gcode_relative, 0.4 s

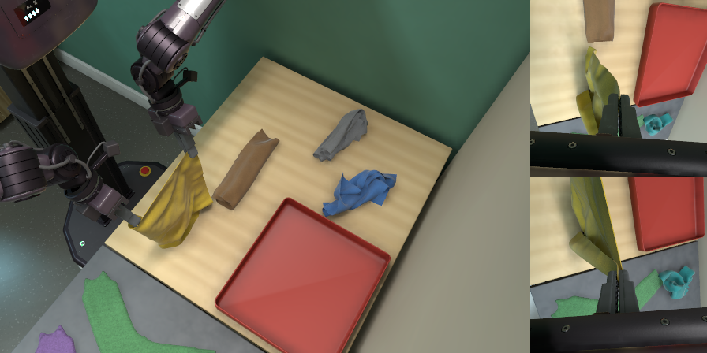R 392 -184 1056, 46 16 -88, 89 -9 45, 2. L 392 17 1051, 42 -14 -90, 90 -1 43, 2. Base. Camera 817 -381 1957, -24 42 -88, 85 53 2

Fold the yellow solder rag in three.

T1 G91 G1 X-6.7 Y1.2 Z-37.9 A0.9 B4.9 C-3.0 S2.0
T2 G91 G1 X-6.5 Y0.5 Z-37.8 A-0.4 B4.0 C0.1 S0.0
